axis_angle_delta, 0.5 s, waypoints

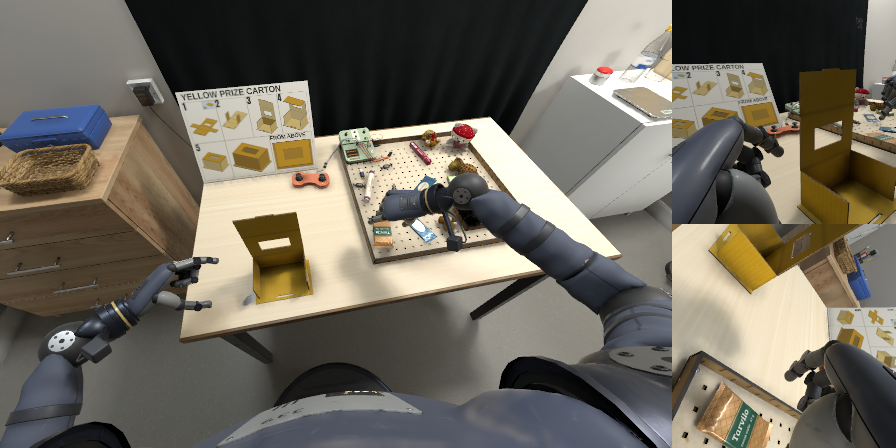R 499 -198 841, 34 3 -94, 15 98 9, 53, tips 15 0 124, 15 93 126, 6 43 74, -10 40 66, -22 39 60. L 376 237 865, 18 -74 -65, -86 21 -47, 53, tips 15 -1 124, 15 -93 126, 7 -44 74, -10 -40 66, -21 -39 59. Head -7 54. Camera 122 -10 1391, 58 -7 -81, -13 -99 0

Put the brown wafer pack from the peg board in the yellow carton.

right position: 0.0 0.0 0.0; gripper: 5.3; thumb: 0.1 0.0 0.0; middle: 0.0 0.0 0.0; ring: 0.0 0.0 0.0; little: 0.0 0.0 -0.1
left position: 2.9 0.3 0.1; rotation: -0.51 0.83 0.23 43.3; gripper: 5.3; thumb: 0.0 0.0 0.0; index: 0.0 0.0 0.0; middle: 0.0 0.0 -0.1; ring: 0.0 0.0 0.0; little: 0.0 0.0 0.0
